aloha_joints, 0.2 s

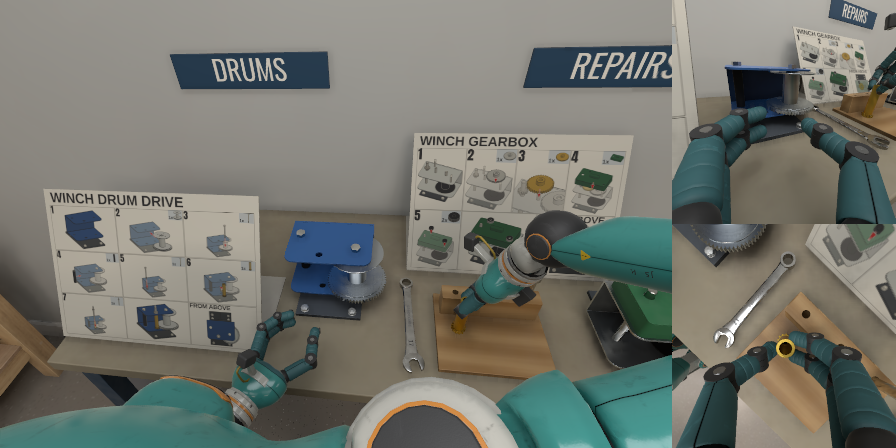R joints 101 114 -115 122 -82 39 -104, 373 -422 94, 31 21 -93, 56 -83 0, 10, tips 0 -14 145, 12 13 147, -12 12 146. L joints 17 14 -58 112 -59 -31 155, 377 -124 73, 79 -61 0, -61 -79 0, 38, tips 0 28 145, 12 -27 147, -12 -27 146. Torso joints 464. Base. Camera -11 -182 648, 75 -4 -66, -10 -99 -6
[0.298, 0.236, -1.020, 1.950, -1.024, -0.536, 2.711, 0.30, 0.000, 0.028, 0.145, 0.012, -0.027, 0.147, -0.012, -0.027, 0.146, 1.763, 1.997, -2.004, 2.130, -1.435, 0.677, -1.810, 0.08, 0.000, -0.014, 0.145, 0.012, 0.013, 0.147, -0.012, 0.012, 0.146, 0.464, 0.000, 0.000, 0.000]

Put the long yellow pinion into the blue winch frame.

[0.298, 0.236, -1.020, 1.949, -1.024, -0.536, 2.712, 0.30, 0.000, 0.028, 0.145, 0.012, -0.027, 0.147, -0.012, -0.027, 0.146, 1.763, 1.997, -2.004, 2.130, -1.434, 0.677, -1.811, 0.00, 0.000, -0.001, 0.140, 0.012, 0.004, 0.142, -0.012, 0.001, 0.142, 0.464, 0.000, 0.000, 0.000]
